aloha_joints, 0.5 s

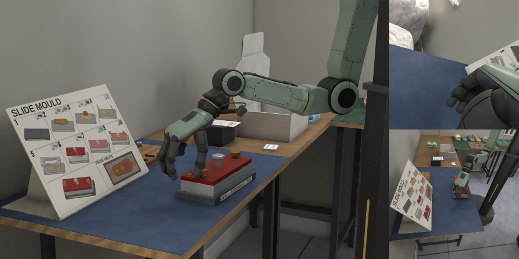R joints -84 5 101 4 -65 -6, 107 551 90, 0 7 -100, 2 100 7, 43, tips 29 25 149, 31 88 150, 8 87 149, -13 48 79. Torso joints 760. Base. Camera -1150 1149 545, 87 -43 -24, -45 -89 0
[-1.463, 0.094, 1.756, 0.065, -1.138, -0.098, 0.38, 0.029, 0.025, 0.149, 0.031, 0.088, 0.150, 0.008, 0.087, 0.149, -0.013, 0.048, 0.079, 0.760, 0.000, 0.000, 0.000]

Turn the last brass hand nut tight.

[-1.421, 0.016, 1.845, 0.094, -1.150, -0.145, 0.38, 0.016, 0.024, 0.148, 0.031, 0.088, 0.150, 0.008, 0.087, 0.149, -0.013, 0.048, 0.080, 0.760, 0.000, 0.000, -0.001]
